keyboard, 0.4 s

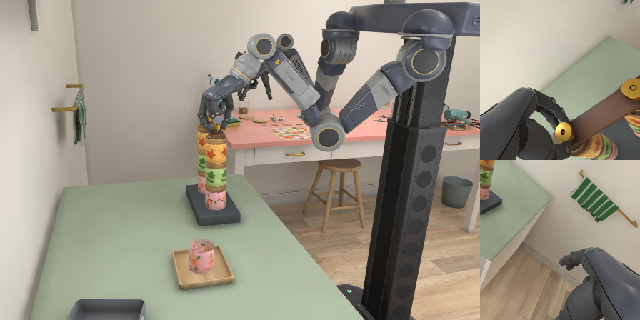R 72 286 1623, 0 100 0, -96 0 -28, 96, tips 15 -12 123, 23 106 124, 6 106 125, -10 40 66, -22 39 60. L -56 270 1091, 0 100 0, 96 0 27, 21, tips 13 -28 124, 24 -64 125, 7 -64 124, -10 -40 59, -21 -40 54. Base. Camera 1344, 1 32 95, 100 -3 0

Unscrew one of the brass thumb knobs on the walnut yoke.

L> q25 x2 thumb -4 12 3 index 1 -6 1 middle 0 -4 1
